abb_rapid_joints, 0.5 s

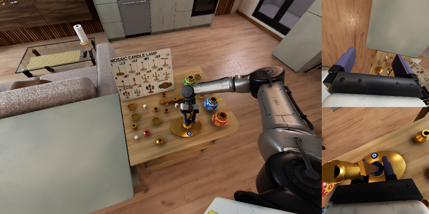R joints 67 69 -103 94 122 -81 53, 340 -382 101, -57 47 -67, 64 77 0, 36. L joints 116 64 -96 118 108 -100 124, 420 310 444, 0 0 -100, 93 -36 0, 94. Torso joints 392. Base. Camera 212 -46 748, 40 -36 -84, -66 -75 0
T_ROB_R: MoveAbsJ [67.4,68.7,-103.0,94.0,122.3,-81.2,52.8], vmax, fine, tool0;
T_ROB_R: g_MoveTo 36.0;
T_ROB_L: MoveAbsJ [116.1,63.8,-96.1,118.4,108.4,-99.7,124.3], vmax, fine, tool0;
T_ROB_L: g_MoveTo 94.0;
Set_torso [392.5];
Set_base [0.0,0.0,0.0];

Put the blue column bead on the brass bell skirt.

T_ROB_R: MoveAbsJ [65.8,67.5,-103.1,92.3,122.0,-79.9,51.5], vmax, fine, tool0;
T_ROB_R: g_MoveTo 0.1;
Set_base [0.1,0.1,0.0];
